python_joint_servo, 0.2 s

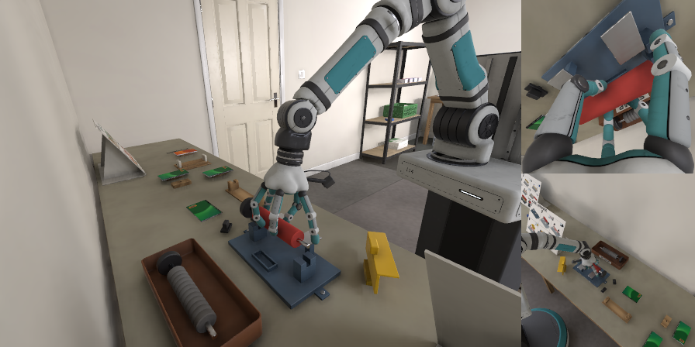R joints -3 26 105 6 37 -21, 636 45 96, 21 7 -97, 92 33 22, 47, tips 0 -16 146, 89 -29 145, 22 32 146, -22 32 146, -89 -29 145. Torso joints 606. Base. Camera 794 523 421, -23 -90 -36, -96 26 -6
arm.servo_j([-0.048, 0.449, 1.826, 0.108, 0.649, -0.375])
arm.gripper.move(0.047)
arm.move_thumb(0.000, -0.016, 0.146)
arm.move_index(0.089, -0.029, 0.145)
arm.move_middle(0.022, 0.032, 0.146)
arm.move_ring(-0.022, 0.032, 0.146)
arm.move_little(-0.089, -0.029, 0.145)
torso.move(0.606)
base.move(0.000, 0.000, 0.000)

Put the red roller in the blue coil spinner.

arm.servo_j([-0.058, 0.462, 1.821, 0.105, 0.648, -0.363])
arm.gripper.move(0.032)
arm.move_thumb(0.000, 0.016, 0.119)
arm.move_middle(0.007, 0.001, 0.131)
arm.move_ring(-0.007, 0.003, 0.131)
arm.move_little(-0.090, -0.029, 0.145)
